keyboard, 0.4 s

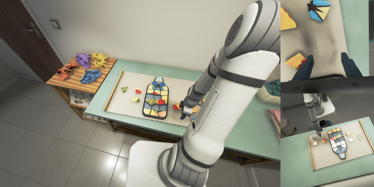R 283 662 351, -1 100 1, -34 0 -94, 57. Base. Camera 739, 0 79 62, 100 0 0

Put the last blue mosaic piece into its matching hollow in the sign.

> d78 f10 s17 e26
